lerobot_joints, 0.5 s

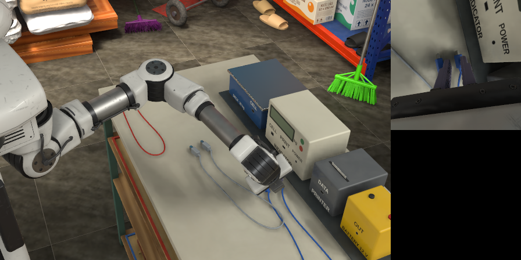R joints -9 96 100 99 121 96 11, 770 -274 26, 57 26 -78, 82 -26 51, 19. Torso joints 567. Base. Camera -3 -925 999, 48 62 -63, 79 -61 0
{"j1.pos": -9.0, "j2.pos": 96.3, "j3.pos": 99.5, "j4.pos": 98.7, "j5.pos": 120.7, "j6.pos": 96.1, "j7.pos": 10.6, "grip.pos": 17, "t1.pos": 566.7, "forward.pos": 0.0, "left.pos": 0.0, "turn_left.pos": 0.0}

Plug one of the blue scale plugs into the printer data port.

{"j1.pos": -8.0, "j2.pos": 95.9, "j3.pos": 99.7, "j4.pos": 95.2, "j5.pos": 120.2, "j6.pos": 94.9, "j7.pos": 12.9, "grip.pos": 17, "t1.pos": 566.4, "forward.pos": 0.0, "left.pos": 0.0, "turn_left.pos": 0.0}
